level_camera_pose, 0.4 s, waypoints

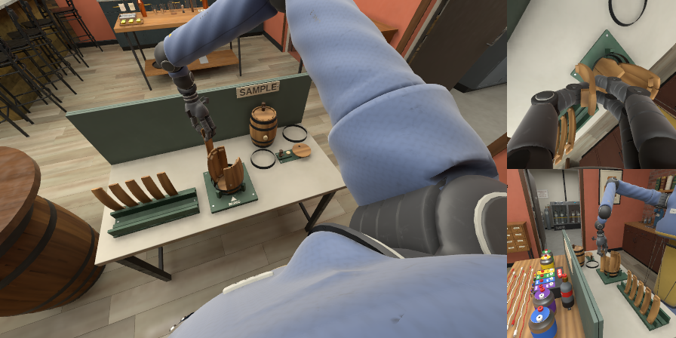R -226 607 682, 16 98 -12, 82 -20 -54, 3, tips 0 -13 176, 15 12 177, -15 12 177. Base. Camera 890, 0 79 62, 100 0 0
R443652420516598488582480446003t500500500i500500500m500500500 B500500500

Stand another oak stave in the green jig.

R466652428519598496597481485000t500522489i500483492m500483493
